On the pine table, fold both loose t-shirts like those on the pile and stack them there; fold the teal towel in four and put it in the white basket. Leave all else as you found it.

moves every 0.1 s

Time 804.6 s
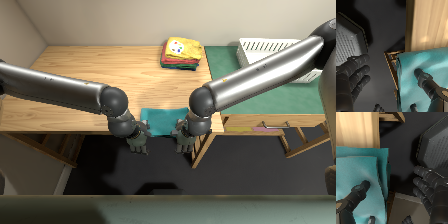C556 R512644316485596523512525404082t500449645i523549647m500549647r477549647e584538318 L475644315515596523514475596084t500552645i523450647m500450647r477450647e397552312 E500555

Rt500507501
R500503497499500500500t500504501i500499500m500498500r500499500 L500503498499501500500t500496500i500501500m500501500r500502500
R500503498500500500500i500500499m500499500 L500503498500501500500r500501500
R500503498501500500500t500508500i500497500m500496500r500497500 L500503498501501499500t500491500i500503500m500503500r500504500
R500504499503499500500t500501500i500498500m500497500r500498500 L500504499503500499500t500499500r500503500
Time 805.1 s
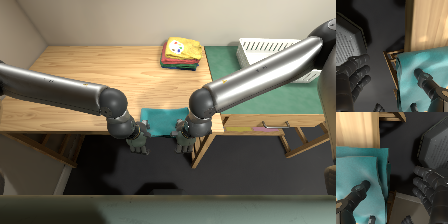C555 R511644316485595525512527405081t500449645i523549647m500548647r477549647e584539318 L475644315516595525515472595083t500552645i523451647m500451647r477452647e396553311 E500555

R500504500505499500500i500495500m500495500r500496500 L500504500505500499500i500505500m500505500r500505500
R500505500506500501500t500499500i500495500m500496500r500496500 L500505500506501499500i500505500m500505500r500504500
R500505501507500501500i500495500m500495500r500496500 L500504501507500499500i500505500m500505500r500505500
R500504502508500501500i500495500m500496500r500496500 L501504502508500499500i500505500m500505500r500504500
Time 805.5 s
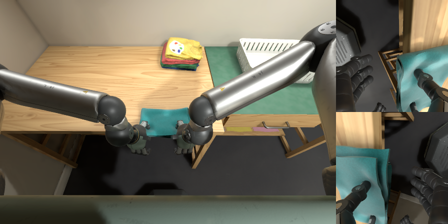C555 R511645317483592535512537408076t500450644i523543647m500543647r477544647e582541319 L475645316518592535514462592078t500552645i523456647m500456647r477457647e395555311 E500555

R500504503509500501500i500495500m500495500r500495500 L501504502508500499500t500495500i500501500m500501500r500502500
R500504502509500501500i500495500m500496500r500495500 L501503502509500499500t500488500i500504500m500504500r500504500
R500503501508500501500i500495500m500495500r500495500 L501503502509500499500t500496500i500502500m500502500r500503500
R500502501508500501500i500496500m500496500r500495500 L501503501509501499500t500494500i500505500m500505500r500505500
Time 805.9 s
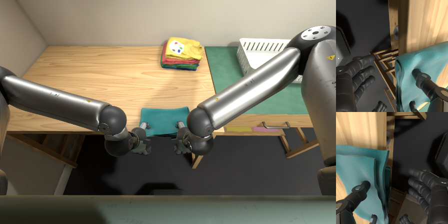C556 R511646318482586547511549414072t500449645i523538647m500538647r477539647e577544320 L476646317520586547513450586070t500547645i523460647m500460647r477460647e396560311 E500555

R500502502509500501500t500505501i500499500m500499500r500499500 L501502500508501499500t500500501i500505500m500505500r500505500
R499501502508500501500t500512500i500497499m500497499r500497499 L502502501507500499500i500505500m500505500r500505500
R499500501507500501500t500505500i500497500m500497500r500497500 L502501501507500499500t500501500i500505500m500505500r500505500
R500500501506500501500t500506500i500495500m500495500r500495500 L502500501506500499500i500505500m500505500r500505500e494504495
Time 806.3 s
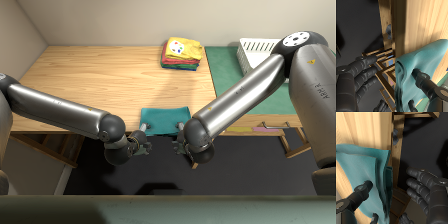C556 R511647320481580556510559420064t500454645i523535646m500536646r477536647e571548321 L476647318521580556513441580065t500547645i523464647m500464647r477465647e395564309 E500555

R500500500505500501500t500507500i500495500m500496500r500495500 L501499501505500499500i500505500m500505500r500505500
R500499501504500500500t500511500i500495500m500495500r500495500e488501502 L501499501504500500500i500505500m500505500r500505500
R499499501503500500500t500512500i500495500m500495500r500495500 L501498501503500500500i500506500m500506500r500505500
R499498501t500512500i500495500r500495500 L502497501i500506500m500506500r500505500
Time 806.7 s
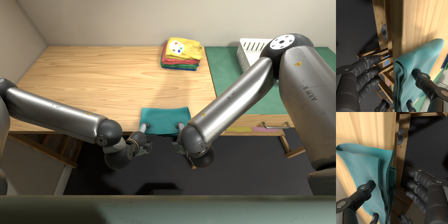C556 R511647321480576562510565424052t500461645i523529646m500530646r477530647e566549322 L476647319522576562512435575059t500547645i523471647m500471647r477471647e393565308 E500555

R500498500t500512500i500495500m500495500r500495500 L502497501t500495500i500502499m500502499r500502499
R501498500t500499500i500495500m500496500r500495500 L502497501t500488500i500504499m500504499r500504499
R500498500i500495500m500496500r500495500 L501497501t500497500i500503500m500503500r500503500
R500498500499500500500i500495500m500496500r500495500 L501497501499500500500t500496500i500504500m500504500r500504500
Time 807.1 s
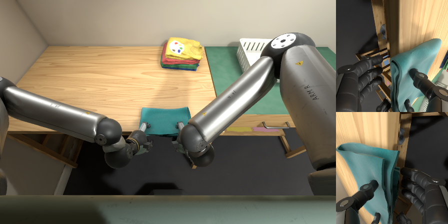C556 R511646322480575562510565425044t500464645i523524646m500525646r477525647e567548322 L476646320522576562512435575048t500541645i523475646m500475646r477475646e393564308 E500555

R500497501498500500500i500495500m500496500r500495500 L501497501498500500500t500495500i500504500m500504500r500504500
R500497501497500500500i500495500m500496500r500495500 L502496502498500500500t500491500i500505500m500505500r500504500
R499497501497500500500i500496500m500496500r500495500 L502496502498500501500t500489500r500504500e504501503
R499496501497500499500i500496500m500496500r500495500 L501497501496500501500t500488500i500504500m500504500r500504500e504499502
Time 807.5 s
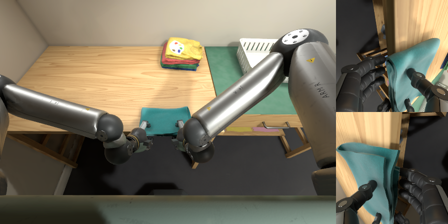C556 R511645323480578560510562422041t500462645i523518646m500520646r477519647e571546321 L477645321522577559512437577038t500536645i523480646m500480646r477480646e394563308 E500555

R500497501496500499500i500495500m500496500r500495500 L500497501496500501500t500488500i500504500m500504500r500504500
R500497500496500500500m500496500r500495500 L500497501497500501500t500488500i500504500m500504500r500504500
R500497500497500500500i500496500m500496500 L501498501497499501500t500488499i500504500m500504500r500504500
Ri500498500m500496500 L501499500t500487499i500504500m500504500r500504500
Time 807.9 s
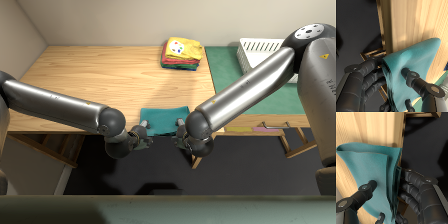C556 R511644323480581556510558419037t500462645i523514646m500517646r477514647e575543320 L477644322521580556513441580025t500527645i523484646m500484646r477484646e395561310 E500555

Rt500505499m500499499r500498499 Lt500496499i500501500m500501500r500501500
Rt500513498i500495498m500496499r500495498 Lt500490497i500505499m500505499r500504499
Rt500519496i500492497m500494498r500492497 Lt500484493i500508497m500509497r500508497
R500499499t500518496i500491497m500493498r500491497 Lt500481493i500509497m500510497r500509497
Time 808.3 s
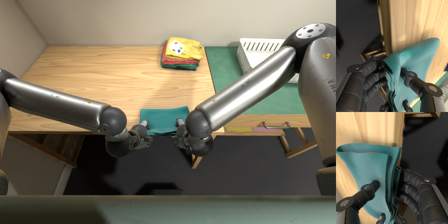C556 R510644323481581555511558419024t500471644i523509645m500512645r477509645e575543320 L477644322521581555512442581015t500521645i523489646m500488646r477488645e396561310 E500555

Rt500514496i500492498m500492498r500492498
Rt500508498
Rt500502500i500495499m500497500r500498501 L500501498i500504499m500507498
Rt500498501i500497500m500500501r500501502
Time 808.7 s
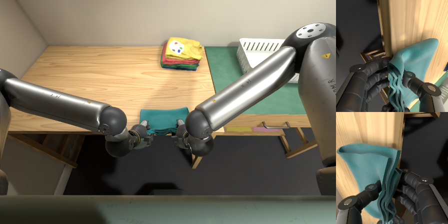C555 R510644323480581555510558419013t500477643i523507645m500507645r477503644e575543320 L477644322521581555512442580011t500518644i523493644m500490645r477493644e396561310 E500555

Lr500503500
Ri500497500m500499501r500500501 Lt500485494
Lm500507498
Rt500501501m500498500 Li500503499
Ri500496500r500499500
Rt500502500i500496499r500498500
R500500500m500498500 L500501498
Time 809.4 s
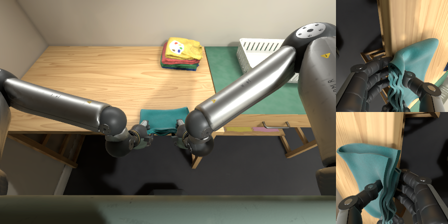C555 R510644323481581555510558419015t500475644i523506647m500507646r477504646e575543321 L477644322521581555512442580010t500518644i523494644m500490646r477494644e396561310 E500555

R500500500t500503500i500496499m500497500 L500500498i500503499
R500499499 L500499498
R500498498i500495499m500497499r500498500
R500498497 L500499497t500485494m500508498
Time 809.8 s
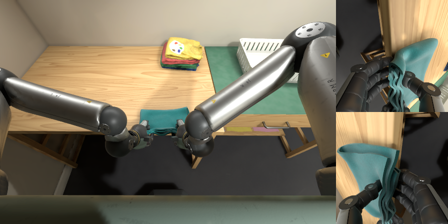C556 R511643322481581555510558419013t500475645i523505647m500506646r477502646e574542320 L477643322521581555513442581010t500517644i523494644m500490646r477494644e396560310 E500555

Rt500504499i500495498m500497499
Rr500498499 Lr500503499
R500499498i500496499m500497499r500498499 Li500504499m500508497
hold
Lt500485494
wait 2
R500498499 L500498498m500508497
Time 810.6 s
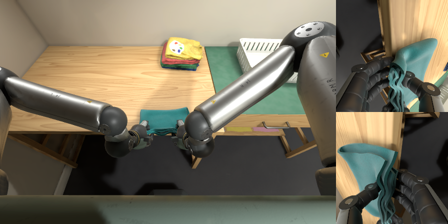C556 R511643322481581555511558419013t500475645i523503647m500506646r477501646e574542320 L477643322521581555513442581009t500517644i523495645m500490646r477495644e396560311 E500555

R500497499 L500497498
R500496498 L501496498
R500495498t500505499m500497499 L501495499t500485494r500503499
R500495498i500497499r500498499 L501495499
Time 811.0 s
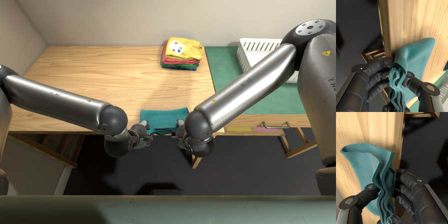C556 R511642322480581555511558419013t500475645i523502646m500506646r477501646e574541320 L477642321521581555513442581008t500516644i523495645m500490646r477495644e397559311 E500555

R500496498t500506498i500497499m500496499r500497499 L501496499i500504498m500509497
R500497499t500507498 L501497499
Ri500497499r500497499 Lr500503499
R500499499r500497499
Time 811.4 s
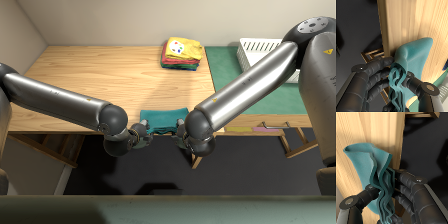C556 R511641322480581555511558419011t500476644i523500646m500505646r477500646e573540320 L477641322521581555513442581008t500516644i523495644m500490646r477495644e398558312 E500555

Rm500496499
Rt500507498
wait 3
Rm500496498
L501499499
hold
hold
R500490502 L501490502
R501481506 L501481506e502476503
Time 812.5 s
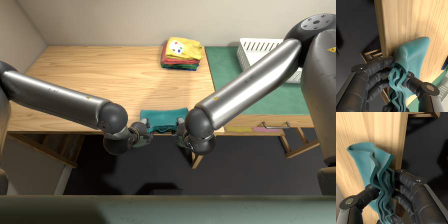C556 R510638323480581555511558419011t500476644i523500646m500504646r477500646e574539320 L477638323521581555513442581008t500516644i523495644m500490646r477495644e398557312 E500555

R502478508 L501477507e503467504
R502477508 L502476508e501472501
R501477509 L502476509500500500500e498477498
R501475511 L502476511e497473496
